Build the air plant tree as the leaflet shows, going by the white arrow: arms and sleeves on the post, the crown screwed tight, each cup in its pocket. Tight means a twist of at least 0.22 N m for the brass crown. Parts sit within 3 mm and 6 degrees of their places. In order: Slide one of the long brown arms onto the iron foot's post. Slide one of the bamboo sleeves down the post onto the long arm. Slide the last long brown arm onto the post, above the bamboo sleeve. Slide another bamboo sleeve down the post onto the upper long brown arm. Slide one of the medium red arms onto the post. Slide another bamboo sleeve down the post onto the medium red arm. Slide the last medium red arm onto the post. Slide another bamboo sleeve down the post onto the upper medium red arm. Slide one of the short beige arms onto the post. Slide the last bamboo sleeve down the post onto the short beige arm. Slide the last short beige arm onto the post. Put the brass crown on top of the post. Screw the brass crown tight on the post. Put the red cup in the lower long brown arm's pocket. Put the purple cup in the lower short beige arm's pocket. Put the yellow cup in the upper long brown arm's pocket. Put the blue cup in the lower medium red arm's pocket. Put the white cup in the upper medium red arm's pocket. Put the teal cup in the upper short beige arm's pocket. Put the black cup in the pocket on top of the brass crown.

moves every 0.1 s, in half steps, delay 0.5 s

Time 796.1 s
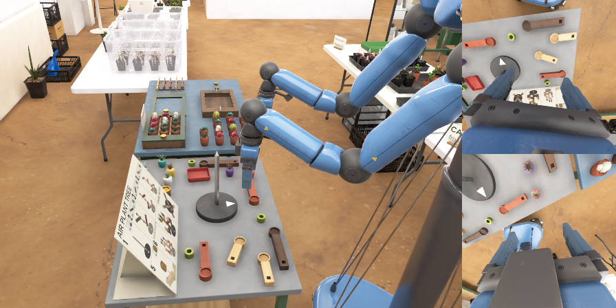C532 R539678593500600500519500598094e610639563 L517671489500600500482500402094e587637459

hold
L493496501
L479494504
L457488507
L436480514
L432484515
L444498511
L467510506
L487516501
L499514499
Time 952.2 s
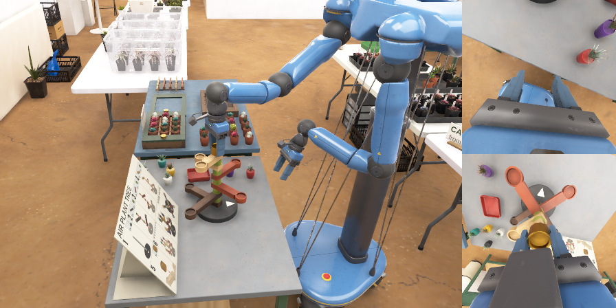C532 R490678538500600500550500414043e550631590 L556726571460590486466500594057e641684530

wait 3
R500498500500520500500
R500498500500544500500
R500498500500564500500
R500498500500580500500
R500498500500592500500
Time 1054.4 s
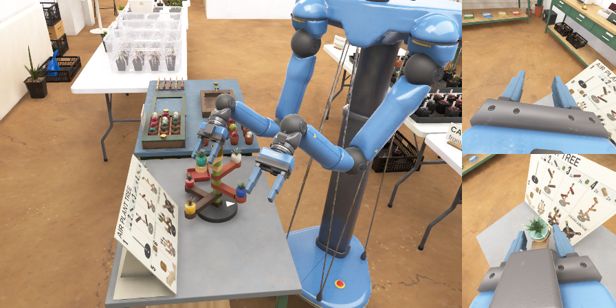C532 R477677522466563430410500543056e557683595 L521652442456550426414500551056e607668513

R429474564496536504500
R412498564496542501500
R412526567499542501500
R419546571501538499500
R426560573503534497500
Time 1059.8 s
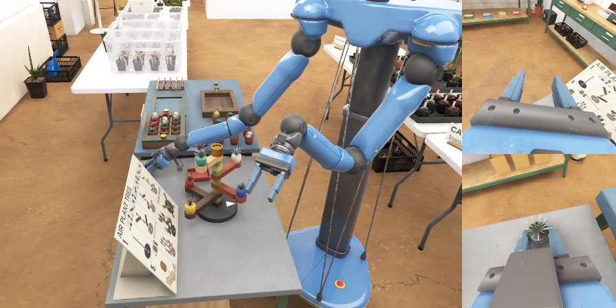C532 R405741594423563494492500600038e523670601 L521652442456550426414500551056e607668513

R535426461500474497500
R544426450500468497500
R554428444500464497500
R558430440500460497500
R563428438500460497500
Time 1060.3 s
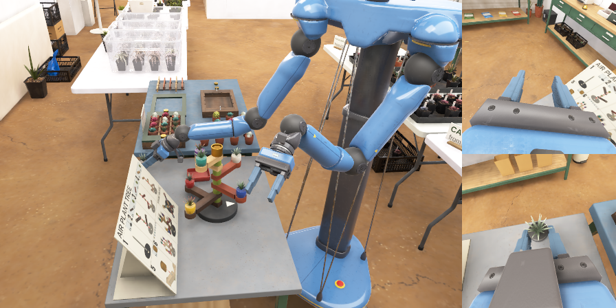C532 R408725591423563489486500599038e532675602 L521652442456550426414500551056e607668513

R566426441501464499500
R567428443501466499500
R568426444500468497500
R570426446502470496500
R571426447502470496500
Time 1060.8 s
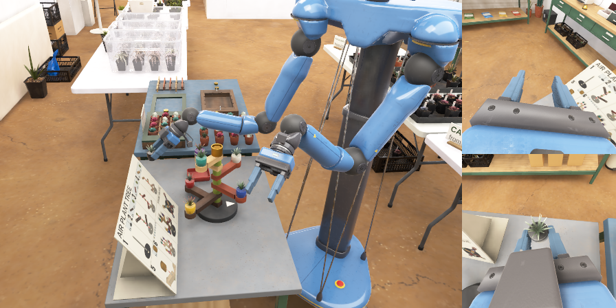C532 R422707578432565468457500590038e540679602 L521652442456550426414500551056e607668513

R572424448500472497500
R575424449501474499500
R578428449501474499500
R581432449501474499500
R586440449503476497500
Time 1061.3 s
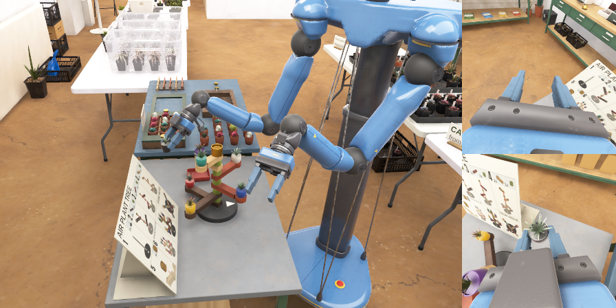C532 R443685562447568449431500572038e545681600 L521652442456550426414500551056e607668513

R592450452503478497500
R593468459502482496500
R590486465503486494500
R577496471503490497500
R560502479503494497500
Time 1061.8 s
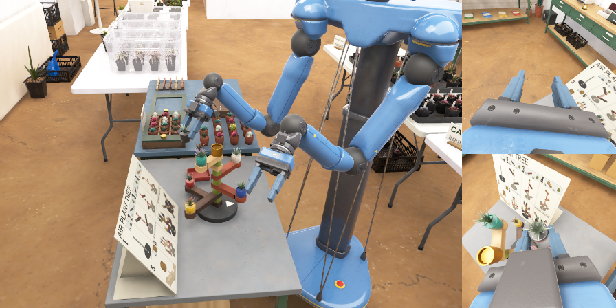C532 R465666548460570440416499554038e544680597 L521652442456550426414500551056e607668513

R540504484501496499500
R524502491
R510500496500498500500
hold
hold
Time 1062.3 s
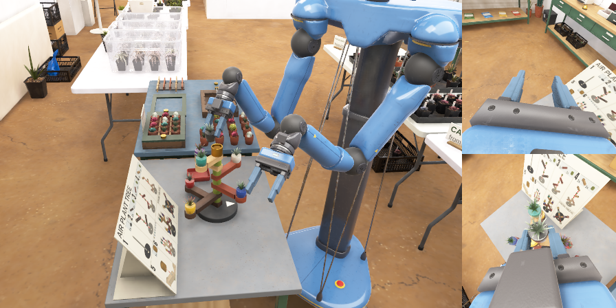C532 R487662540469572438411500545038e551682595 L521652442456550426414500551056e607668513

hold
R500508500
R501516499
R503518500
R501514501
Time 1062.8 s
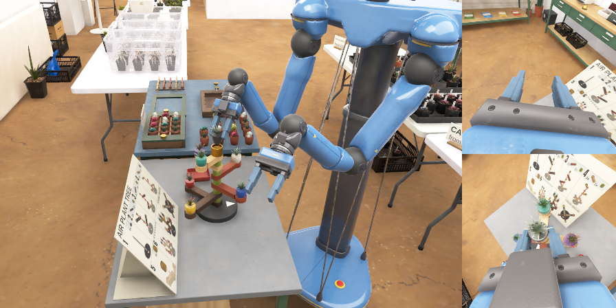C532 R490662539470573438410500543038e553682595 L521652442456550426414500551056e607668513

R500510500
R499506499
R499504496
R499502496
R499504499494500503500
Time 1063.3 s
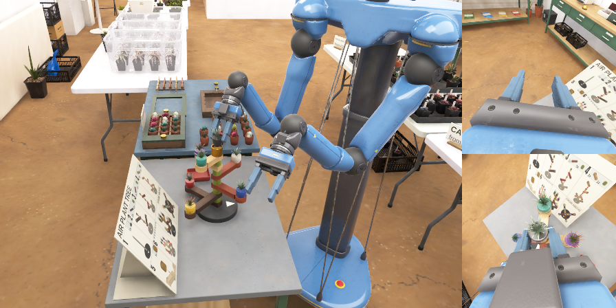C532 R491666538470573438410500543038e556683596 L521652442456550426414500551056e607668513

R501506501489500505500
R503504503486500505500
R504504504486500505500
R501504504489500505500
R501502501493500504500
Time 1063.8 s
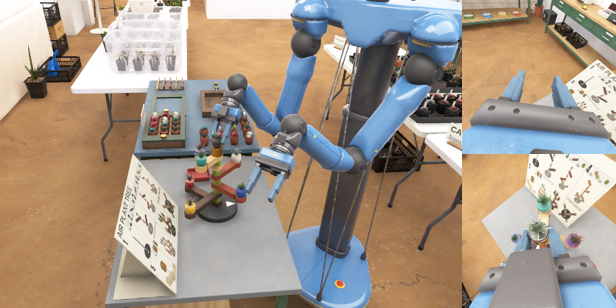C532 R490667538470572438410499543038e557683597 L521652442456550426414500551056e607668513

hold
hold
hold
R500500500500500500518
hold
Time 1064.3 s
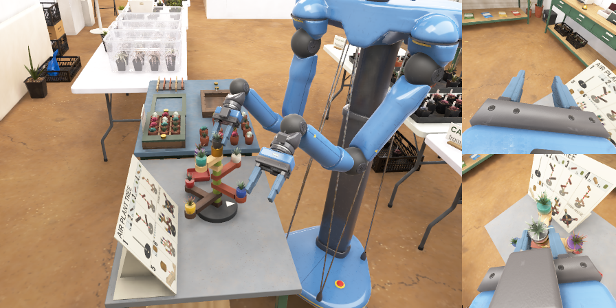C532 R490669538467563430410500543038e565685601 L521652442456550426414500551056e607668513

hold
hold
hold
hold
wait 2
R504492510
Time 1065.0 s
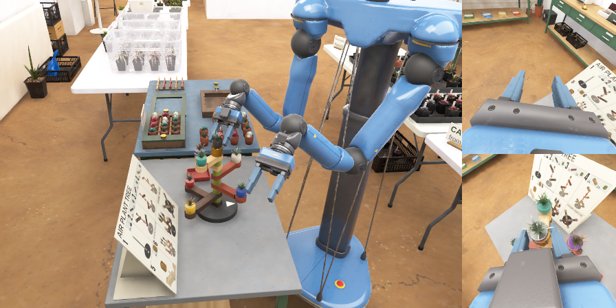C532 R491669538466562429410500543053e566685602 L521652442456550426414500551056e607668513

R509482522
R515470533
R511464544
R487468551499496501500
R457478554499490501500
R429490553497486500500
R412498550496486501500
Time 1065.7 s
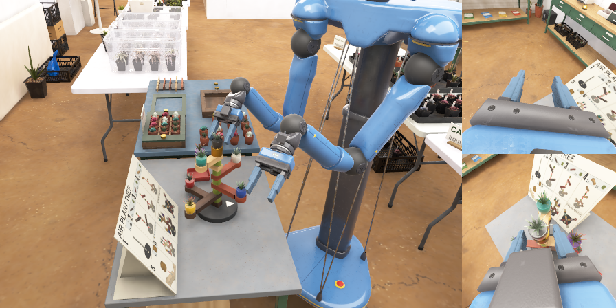C532 R491667541466562429410500543056e566685602 L521652442456550426414500551056e607668513

R408502545496486501500
R410504541496486501500
R410504541494488503500
R411504540493492504500
R410502541490496504500
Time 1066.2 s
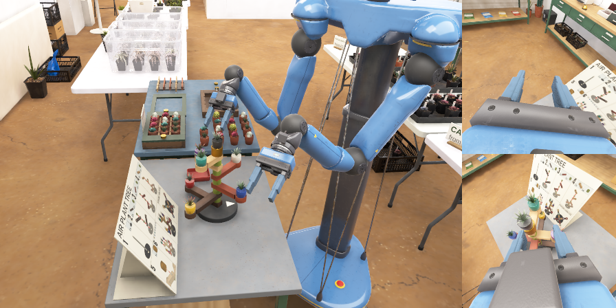C532 R484660554471561426407500537056e555683602 L521652442456550426414500551056e607668513

R408498542487502504500
R408492551493514504500
R409486558500526503500
R422486557511526498500
R438492550520520492500
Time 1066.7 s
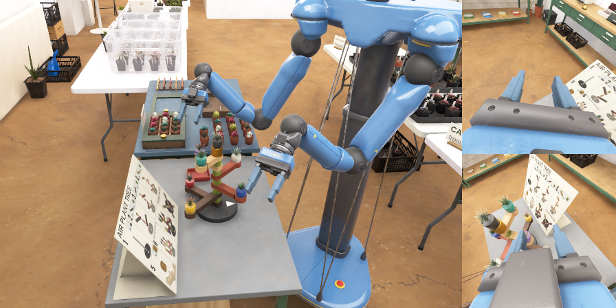C532 R459661566479556420403500525056e534676607 L521652442456550426414500551056e607668513

R456496535519514491500
R474498522511508495500
R490498510507504499500
hold
hold
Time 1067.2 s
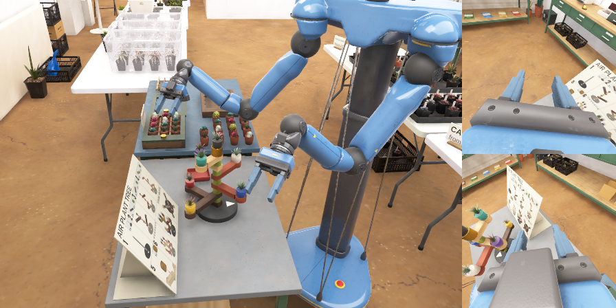C532 R433659581468556423408500539056e518666614 L521652442456550426414500551056e607668513

hold
hold
hold
hold
R500500500
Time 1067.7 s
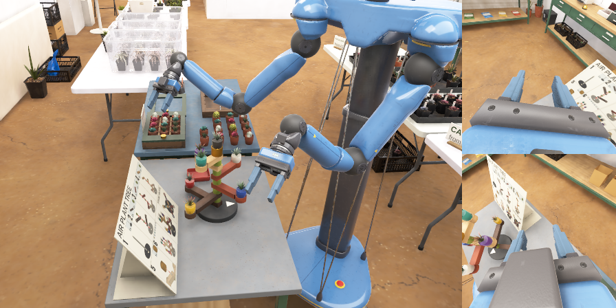C532 R428658585466563430410500543056e515663614 L521652442456550426414500551056e607668513

hold
hold
hold
hold
hold
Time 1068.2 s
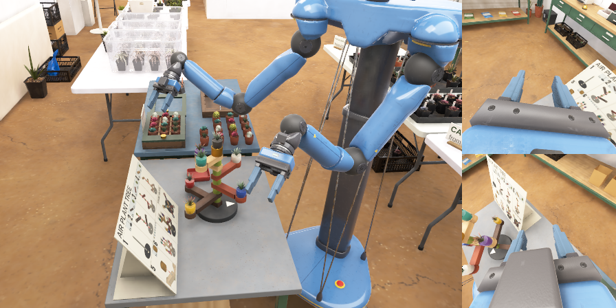C532 R428658585466563430410500543056e515663614 L521652442456550426414500551056e607668513

hold
hold
hold
hold
hold
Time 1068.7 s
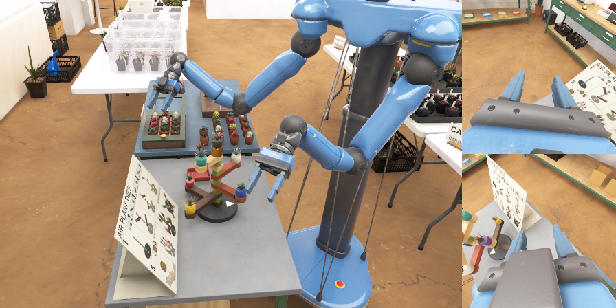C532 R428659585466563430410500543056e515663614 L521652442456550426414500551056e607668513

done
